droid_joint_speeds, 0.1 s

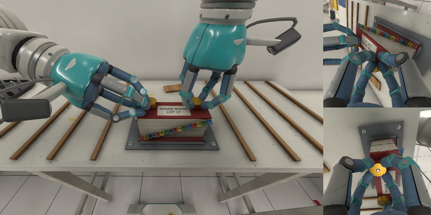R joints 65 31 -64 118 -106 100 147, 332 -74 95, 0 1 -100, -61 79 1, 21, tips 0 -15 121, 16 0 121, 0 20 123, -18 0 122. L joints 50 56 -72 129 -105 29 -140, 311 38 97, 1 -83 -56, -83 31 -47, 8, tips 0 11 123, 11 0 123, 0 -11 123, -11 0 123. Torso joints 485. Base. Head 0 43. Camera 158 0 234, 73 0 -68, 0 -100 0

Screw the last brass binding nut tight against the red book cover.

[-0.04, 0.00, 0.03, 0.02, -0.02, 0.02, 0.31, 0.95, 0.000, 0.000, 0.000, 0.000, 0.000, 0.000, 0.000, 0.000, 0.000, 0.000, 0.000, 0.000, 0.00, 0.00, 0.00, 0.00, 0.00, 0.00, 0.00, 1.00, 0.000, 0.000, 0.000, 0.000, 0.000, 0.000, 0.000, 0.000, 0.000, 0.000, 0.000, 0.000, 0.000, 0.000, 0.000, 0.00, 0.00, 0.00]
